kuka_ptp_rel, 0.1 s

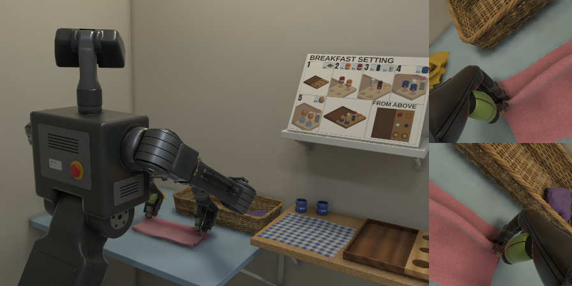R joints 55 18 -77 83 41 -77 61, 490 -28 36, -31 -1 -95, 95 6 -31, 0, tips 14 35 125, 21 50 126, 5 49 127, -13 47 121, -28 49 109. L joints 32 33 -43 95 33 -83 41, 477 197 33, -31 -2 -95, -95 -5 31, 0, tips 15 -35 124, 22 -49 125, 3 -48 125, -13 -47 122, -27 -49 110. Torso joints 473. Base. Camera -708 -872 707, 81 53 -23, 55 -83 2

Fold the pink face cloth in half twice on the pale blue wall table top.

; hold
